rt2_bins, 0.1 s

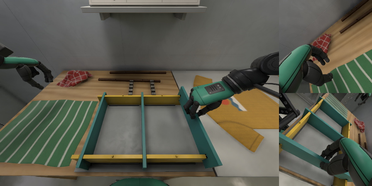R 383 -208 895, -2 -1 -100, 3 100 -1, 5, tips 15 36 124, 24 55 126, 5 56 125, -10 43 56, -22 42 51. L 501 405 950, 0 0 -100, -100 1 0, 30, tips 15 -24 125, 24 -69 125, 6 -69 126, -10 -40 66, -21 -39 59. Base. Head 0 31. Camera 193 0 1200, 70 0 -71, 0 -100 0

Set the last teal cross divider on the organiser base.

0 128 128 127 128 128 128 255 128 128 128 128 128 128 128 128 128 128 128 128 128 128 128 128 128 128 128 128 128 176 128 128 128 128 128 128 128 128 128 128 128 128 128 128 128 128 128 128 128 128
